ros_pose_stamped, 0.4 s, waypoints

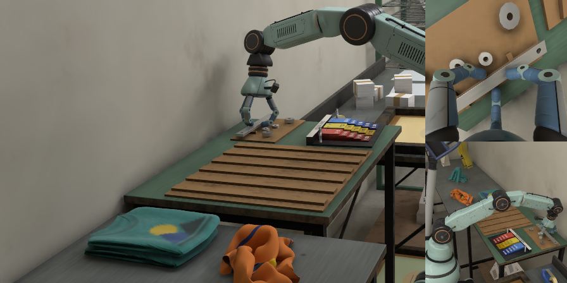R 633 -60 17, 0 30 -96, 87 46 15, 38, tips 0 -27 133, 23 13 133, -23 13 133. Base. Camera -210 1828 559, 45 -85 -27, -89 -45 -7
pose: {position: {x: 0.6332, y: -0.0597, z: 0.0170}, orientation: {x: -0.501, y: -0.852, z: -0.130, w: 0.074}}
gripper: {position: 0.0375}
thumb: {thumb_x: 0.0000, thumb_y: -0.0273, thumb_z: 0.1328}
index: {index_x: 0.0229, index_y: 0.0132, index_z: 0.1328}
middle: {middle_x: -0.0230, middle_y: 0.0133, middle_z: 0.1326}
base: {forward: 0.0000, left: 0.0000, turn_left: 0.000}

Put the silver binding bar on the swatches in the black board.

pose: {position: {x: 0.6330, y: -0.0598, z: 0.0143}, orientation: {x: -0.502, y: -0.852, z: -0.130, w: 0.073}}
gripper: {position: 0.0311}
thumb: {thumb_x: 0.0000, thumb_y: -0.0222, thumb_z: 0.1328}
index: {index_x: 0.0190, index_y: 0.0113, index_z: 0.1325}
middle: {middle_x: -0.0190, middle_y: 0.0103, middle_z: 0.1326}
base: {forward: 0.0000, left: 0.0001, turn_left: 0.000}
